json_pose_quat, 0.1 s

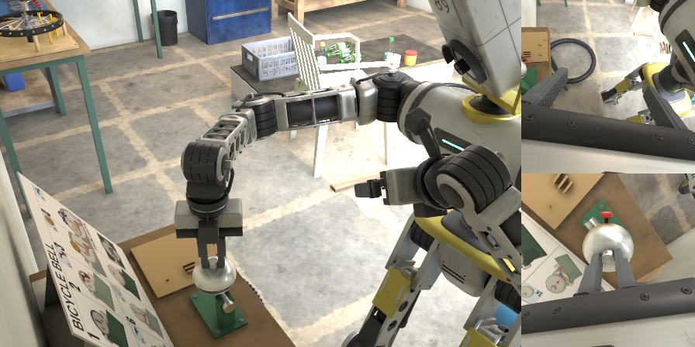R 538 -168 984, 0 0 -100, -84 55 0, 19. L 315 34 1169, -34 -73 -60, -91 42 0, 110. Camera 851 434 1621, -48 -68 -56, -81 58 -1
{"right": {"position": [0.538, -0.168, 0.984], "rotation": [0.001, -0.476, 0.880, -0.001], "gripper": 0.019}, "left": {"position": [0.315, 0.034, 1.169], "rotation": [0.378, 0.480, -0.754, 0.241], "gripper": 0.110}}

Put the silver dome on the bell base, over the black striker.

{"right": {"position": [0.539, -0.169, 0.984], "rotation": [0.001, -0.480, 0.877, -0.001], "gripper": 0.029}, "left": {"position": [0.316, 0.034, 1.169]}}
